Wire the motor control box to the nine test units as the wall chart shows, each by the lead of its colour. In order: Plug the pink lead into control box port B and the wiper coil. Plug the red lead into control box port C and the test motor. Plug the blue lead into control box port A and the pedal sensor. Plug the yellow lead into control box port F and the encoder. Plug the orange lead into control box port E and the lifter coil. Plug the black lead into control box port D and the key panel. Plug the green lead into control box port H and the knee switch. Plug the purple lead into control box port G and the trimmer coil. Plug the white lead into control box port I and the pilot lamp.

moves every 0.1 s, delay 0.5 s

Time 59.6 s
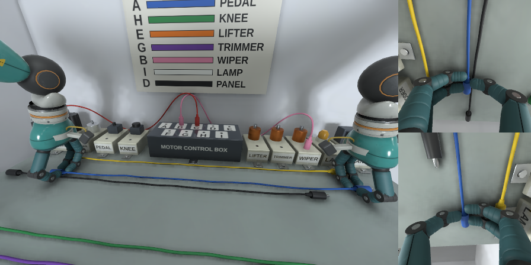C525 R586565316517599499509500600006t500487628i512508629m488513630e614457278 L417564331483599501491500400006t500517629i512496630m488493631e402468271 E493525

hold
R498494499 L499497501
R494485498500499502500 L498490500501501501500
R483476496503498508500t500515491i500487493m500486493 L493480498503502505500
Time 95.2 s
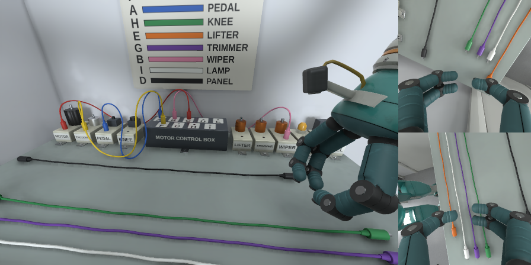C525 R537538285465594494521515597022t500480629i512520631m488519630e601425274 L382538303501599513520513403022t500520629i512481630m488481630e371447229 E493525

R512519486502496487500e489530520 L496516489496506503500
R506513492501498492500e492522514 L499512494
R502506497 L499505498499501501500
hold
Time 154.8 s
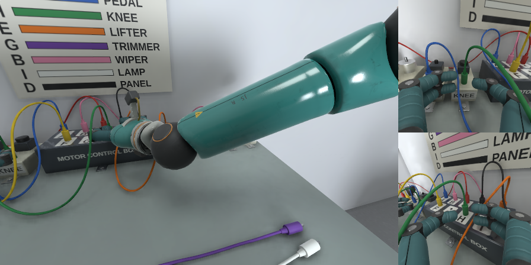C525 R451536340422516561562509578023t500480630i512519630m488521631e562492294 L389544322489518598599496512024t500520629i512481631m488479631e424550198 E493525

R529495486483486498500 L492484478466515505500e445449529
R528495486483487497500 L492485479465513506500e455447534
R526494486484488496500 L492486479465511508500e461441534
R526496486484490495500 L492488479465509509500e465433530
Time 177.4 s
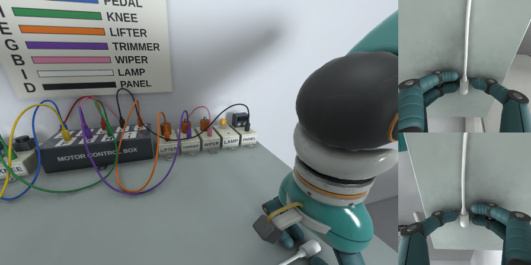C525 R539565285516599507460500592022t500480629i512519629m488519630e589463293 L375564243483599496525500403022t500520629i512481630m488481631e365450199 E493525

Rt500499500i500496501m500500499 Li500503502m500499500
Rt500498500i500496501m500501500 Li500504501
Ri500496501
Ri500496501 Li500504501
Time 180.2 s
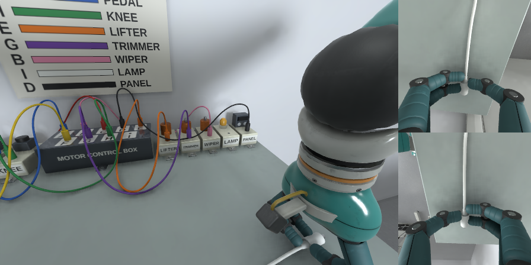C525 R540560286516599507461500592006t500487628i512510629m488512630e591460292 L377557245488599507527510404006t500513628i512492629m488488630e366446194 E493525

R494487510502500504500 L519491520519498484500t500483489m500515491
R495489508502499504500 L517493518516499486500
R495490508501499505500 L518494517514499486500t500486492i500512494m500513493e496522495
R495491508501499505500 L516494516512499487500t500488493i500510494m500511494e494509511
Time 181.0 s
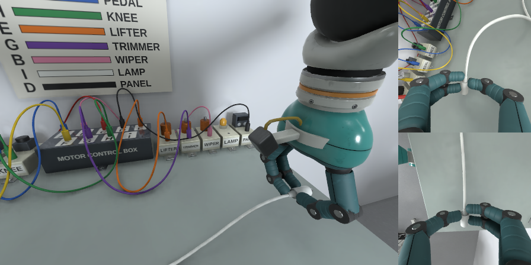C525 R535544294504599510465492594006t500487629i512510630m488512631e598450287 L396543266527565571552552432006t500513629i512492630m488488631e371450174 E493525

R493489514501497511500 L523492528511498482500
R490486521501496517500 L534490541513496474500
R490486528500496522500e525502483 L541489548510494471500t500487492m500512493e497530564
R492489532500498525500t500512493i500490495m500488494 L543488548506491472500t500485491i500513493m500513493
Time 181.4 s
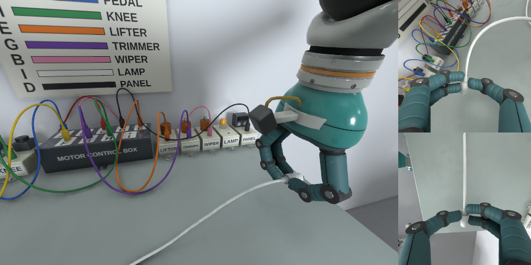C525 R533541298497599512464488593006t500487629i512510630m488512631e601449285 L401540272534550580561552441006t500513629i512492630m488488631e367449186 E493525

R494492536499503528500t500514492i500488494m500487493 L545487548501487473500t500484490i500514492m500514492
R497497540498508530500t500515490i500487493m500485492 L546488548497483476500t500483489i500515491m500515491
R500501544499515531500t500516489m500485491 L543490545494479481500
R502504544499520530500i500487492 L541492540492476486500e528521560
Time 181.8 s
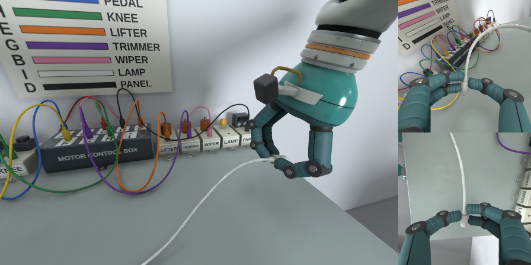C525 R528536306474596511463479591006t500487629i512510630m488512631e609449280 L414536288542524587579537452006t500513629i512492631m488488631e365455213 E493525

R503507540499524527500 L536494534492475491500e537519562
R503509537500527525500 L532495531494474495500
R502509533501529523500 L529496529495473497500
R500509529501530522500 L528497528496473499500
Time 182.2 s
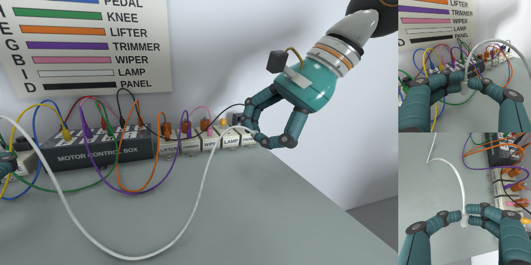C525 R525533321442580514480470593006t500487629i512509630m488512631e616455276 L431531306530514595595508469006t500513629i512492631m488488631e368465229 E493525

R497508526502531521500 L526498527498474501500
R497509525503532519500 L523499527499474502500
R498510525504532517500 L521500528500474503500
R497510523504532516500 L520501528501474503500
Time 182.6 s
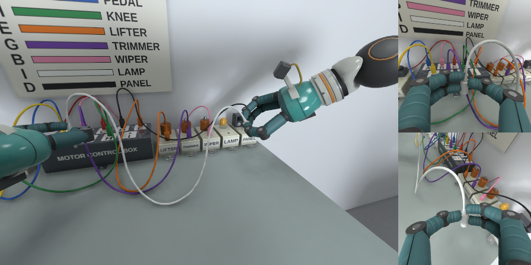C525 R526535340425551543533472590006t500487628i512509630m488512631e621472272 L446529322491523597599494511006t500513629i512492631m488488631e388477260 E493525

R495509521504531514500 L516503529502476504500
R493508519504530513500 L511505529503478505500
R492508518504524510500 L501507529503481505500
R492507517502516507500 L491508529504483505500
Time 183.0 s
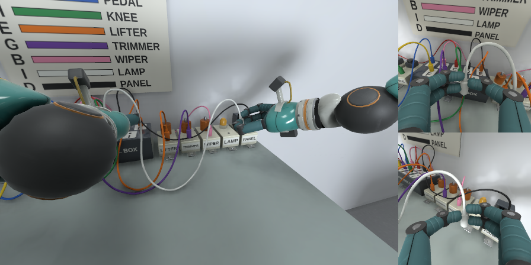C525 R527537352439531572571483568006t500488628i512509630m488512631e615473278 L455529332459525588590496543006t500513629i512492631m488488631e406484272 E493525

R493505516501509504500t500515491i500488493m500486492 L484506525503488504500
R495504514t500513492i500489494m500487493e484504505 L483505518
R496502510t500512493i500490495m500489494 L486503512
L492501506t500484490i500514492m500514492
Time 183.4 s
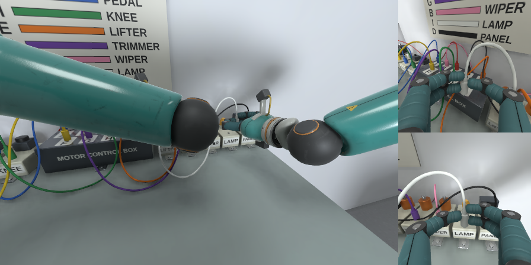C525 R526541362471517594595496530006t500488628i512509630m488512631e602487284 L460531344429519568569500572006t500513629i512492631m488488631e433492278 E493525

R499502500 L498501502500500500500t500488493i500511494m500511494
hold
hold
hold
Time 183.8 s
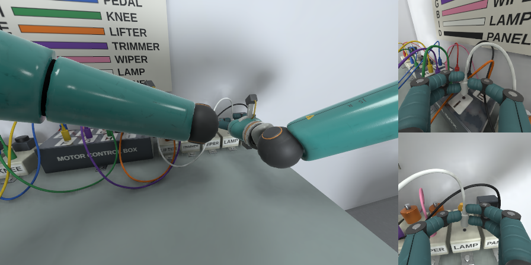C525 R525543369482514597598500518006t500487629i512509630m488512631e593493287 L454534353419514557558500581006t500513629i512492631m488488631e446496278 E493525

R499502499502500495500 L500502499501500500500
R499505499504500491500 L501504499502500500500
R499507500503500494500 L501507499502500500500
R500508500 L501508500
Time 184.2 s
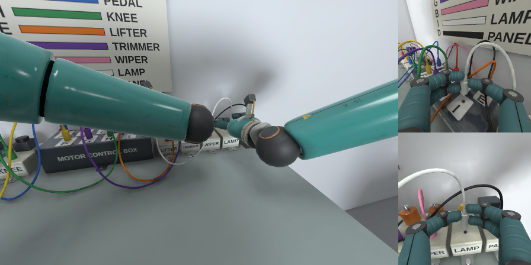C525 R524543369482514597598500519006t500487629i512510630m488512631e592493288 L453534353419514557558500581006t500513629i512492631m488488631e445496278 E493525

R500508499 L501508500
R500507500 L500507500
R500505500 L500506500
R500505500 L500505500
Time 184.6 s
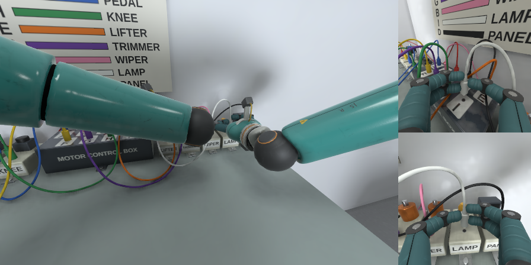C525 R524545369483512598598491518006t500487629i512510630m488512631e590494288 L453536353419513558558498581006t500513629i512492631m488488631e446497277 E493525

R500506500t500513492m500488493 L500505500
R500507500t500514491i500488493m500487493 L500505500t500487492m500512493
Rt500516490i500487492m500485492 L500505500t500485491i500513492m500514492
R501506500t500517489i500486492m500485491 Lt500484489i500514491m500515491
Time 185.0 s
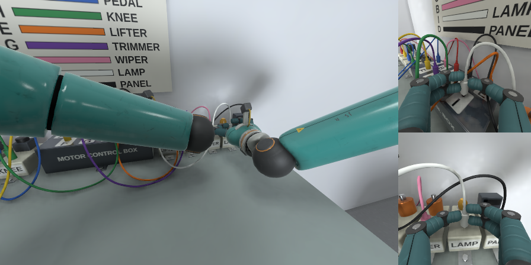C525 R524547369483512598598492518006t500487629i512510630m488512631e589496288 L453539353419513558558498581006t500513629i512492631m488488631e448499276 E493525

Lt500483489i500515491
hold
hold
R501508499 L500506501
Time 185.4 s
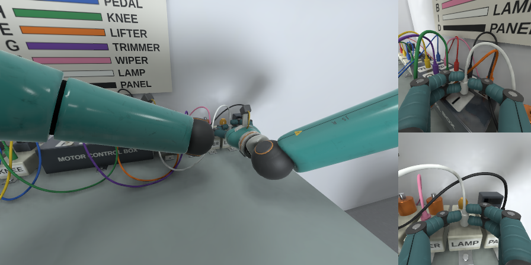C525 R524548369483511598598492518006t500487629i512509630m488512631e588497288 L453540353419512558558498581006t500513629i512492631m488488631e448500276 E493525

R501510498 L500508501
R501513498499500499500 L500511500
R501515499 L500513500
hold
hold
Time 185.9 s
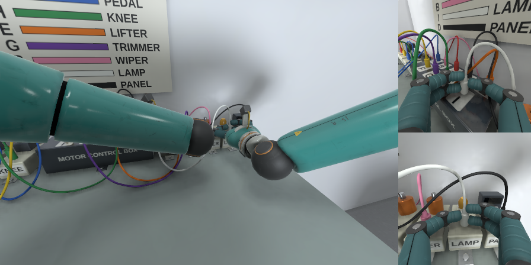C525 R524548370483511598598492518006t500487629i512509630m488512631e588497288 L453540354419512558558498581006t500513629i512492631m488488631e449500276 E493525

R501507499 L500505501
R501503499 L500502501
R501500499 L500500501
R501499499 L500499500
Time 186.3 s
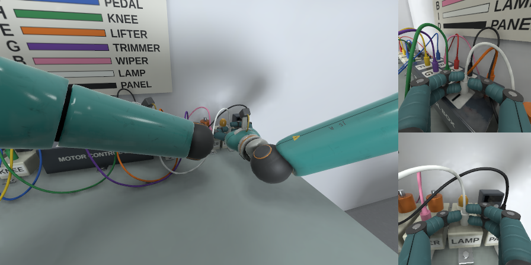C525 R524550370483511598598491518006t500487629i512509630m488512631e587499288 L453542354419512558558498582006t500513629i512492631m488488631e450502276 E493525

R501499499 L500499500
hold
hold
Lt500485490i500514492m500514492
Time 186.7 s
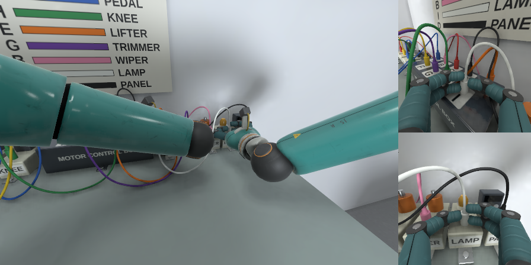C525 R524549369483512598598491518006t500487629i512509630m488512631e588498288 L453541353419513558558498582006t500513629i512492631m488488631e449501276 E493525

Rt500515490i500488493m500486492 Lt500487492i500511493m500512493
R501501499t500507495i500496497m500494496 L500501500t500494496i500503496m500505496
Rt500496500i500506500m500504499 Lt500504500i500493499m500496499
Rt500492501i500510500m500507499 Lt500507501i500489500m500494500
Rt500492501i500510500m500508500 Lt500508501i500489500m500494500
Rt500494500i500507500 Li500493501m500494500
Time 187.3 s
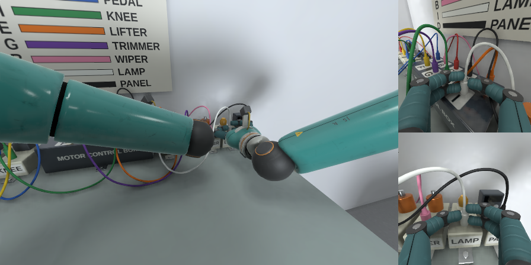C525 R524549369483512598598491519006t500487629i512509630m488512631e589497287 L453541353419513558558498581006t500513629i512492631m488488631e448500276 E493525

R501503495t500498499i500502500m500503500 L502502498t500502500
R502500488 L505497496
R505495477t500501500 L507489493
R508489467m500499500 L508481490m500501500
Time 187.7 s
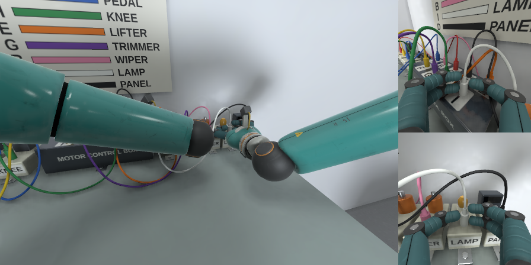C525 R524549369483512598598491518018t500481630i512517630m488517630e589497287 L453541353419512558558498581018t500518629i512483631m488483631e449501276 E493525

R510487466 L507479488501505499500m500502500
R510489473499498501500 L504483488502515498500
R510491478497497501500 L501488487502521498500
R512491479496497500500 L499490485502525498500
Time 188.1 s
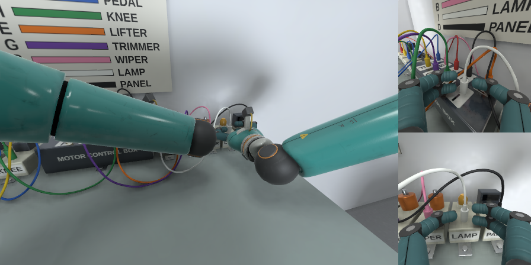C525 R525548364483512598598491518023t500479629i512519630m488520630e592496286 L455539352419513558558498581024t500520629i512480631m488479631e448499276 E493525

R517491477496496500500 L500491482501530498500
R523491473495494501500e532476485 L498493477498533498500i500501500
R532492468492492502500 L495496470492533497500
R541491466490490502500 L490499464484530496500
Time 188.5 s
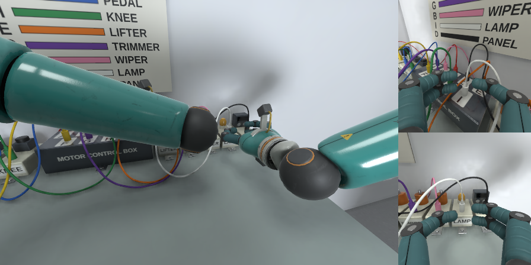C525 R530543351481514597598492521022t500480629i512519630m488519630e601492283 L457531347432513572572495569023t500520629i512480631m488481631e433493278 E493525

R550489467489489502500 L485500460476522494500
R554489470489489502500 L482502460471515493500
R551488477491491501500 L484502465472510492500
R543489485493493501500 L487501472476506493500
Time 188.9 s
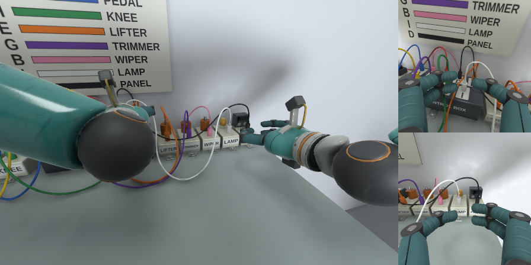C525 R539539339472522593595496529022t500480629i512519630m488519630e615482276 L457527337472518594595493530022t500520630i512481631m488481631e408481273 E493525

R531492491495495501500 L490501481483504495500
R520495495497498500500 L493500489490503497500
R509498499
hold
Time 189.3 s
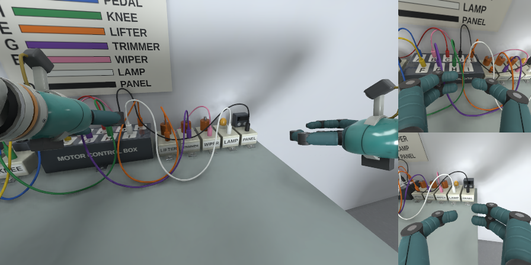C525 R561534327459535584590503543022t500480629i512519630m488519630e634463253 L451528320499553585599490507022t500520630i512481631m488481631e386463258 E493525

R501501501
hold
hold
hold
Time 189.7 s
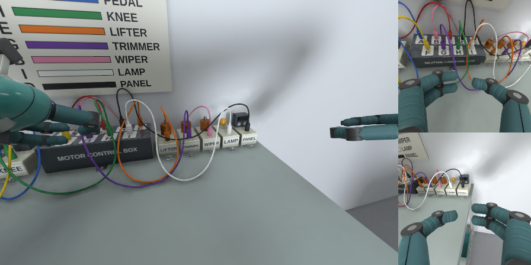C525 R570531323455538580588506547022t500480629i512519630m488519630e637457244 L448529314506566575599486505022t500520630i512481631m488481631e381457251 E493525

R500500500
hold
hold
hold
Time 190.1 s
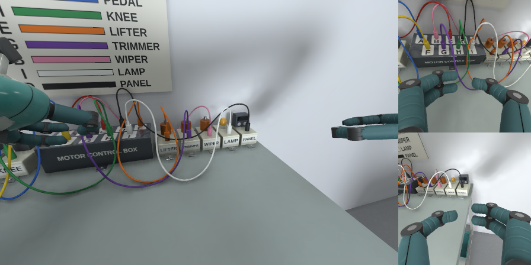C525 R570531324455538581588506547022t500480629i512519630m488519630e637456243 L448529314506566575599486505022t500520630i512481631m488481631e380456251 E493525

hold
hold
hold
hold
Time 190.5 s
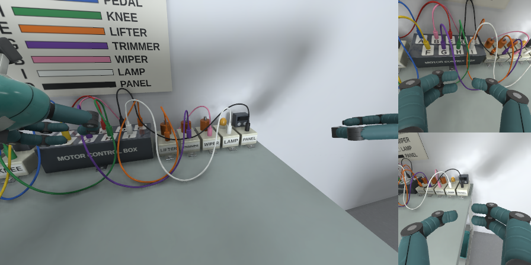C525 R570531324455538581588506547022t500480629i512519630m488519630e637456243 L448529314505566575599486505022t500520630i512481631m488481631e380456251 E493525

hold
hold
hold
hold
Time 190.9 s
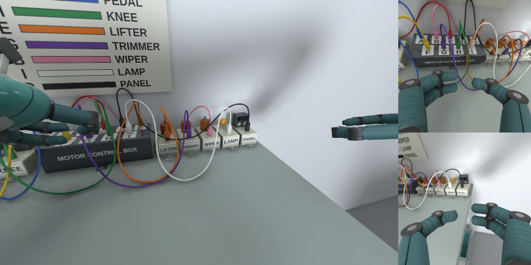C525 R570531324455538581588506547022t500480629i512519630m488519630e637456243 L448529314505566575599486505022t500520630i512481631m488481631e380456251 E493525

done
